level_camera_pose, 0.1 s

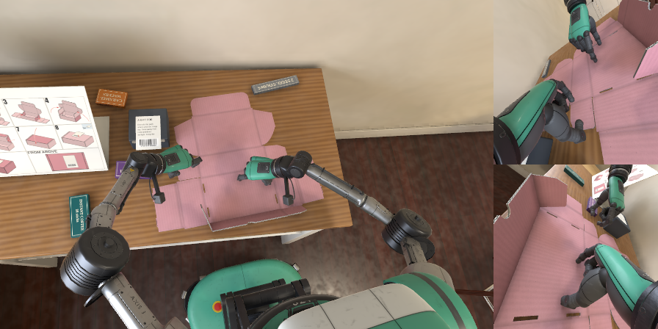R 158 1089 313, -1 100 2, -99 -1 12, 52, tips 15 -1 124, 15 89 125, 6 44 66, -10 42 58, -22 41 53. L -60 1071 337, 14 99 8, -87 16 -47, 24, tips 15 -20 110, 16 -73 109, 6 -44 72, -10 -41 64, -22 -39 58. Base. Camera 1105, 12 94 32, 99 -13 0
R540772328499600502401499512052t500500500i500500500m500500500r500500500l500500500 L485768334514599508413516453024t500500500i500500500m500500500r500500500l500500500 B500500500

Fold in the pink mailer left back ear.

R541777328499600501401499512038t500509501i501495501 L482771336514599506407515468026t501503496i500496498m500500502r500500502l501500502
